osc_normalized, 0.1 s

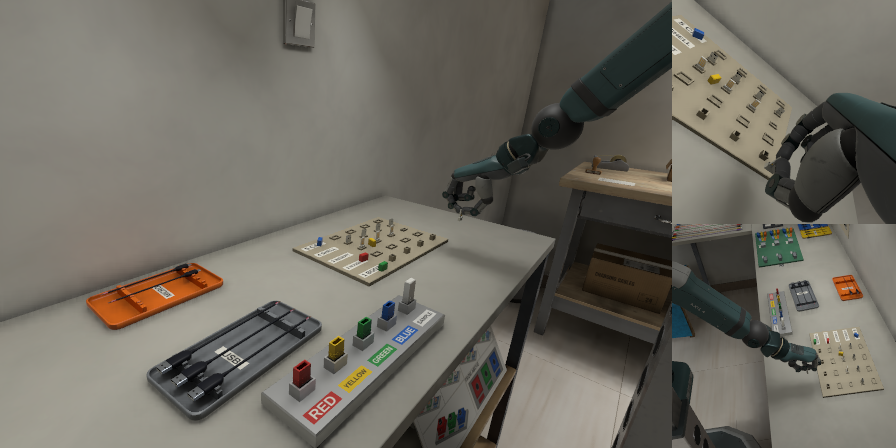R 12 -503 88, -1 -11 -99, -13 -98 11, 0, tips 18 39 106, 20 52 108, 7 45 63. Base. Camera 751 -224 328, -72 -60 -35, -65 76 5

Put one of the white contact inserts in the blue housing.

[0.011, 0.083, -0.002, -0.009, 0.003, -0.002, 1.00, 0.000, 0.000, 0.000, 0.000, 0.000, 0.000, 0.000, 0.000, 0.000, 0.000, 0.000, 0.000]
